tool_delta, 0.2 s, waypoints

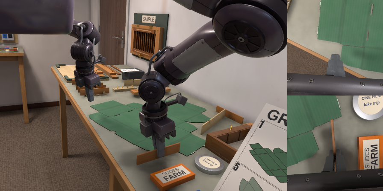R 71 365 597, 18 98 11, 53 0 -85, 4. L -199 324 915, 8 96 28, 74 13 -66, 0. Base. Camera 394, 2 31 95, 100 -7 0

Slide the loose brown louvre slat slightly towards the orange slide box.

R493504504499499500497 L500500500 B500500500
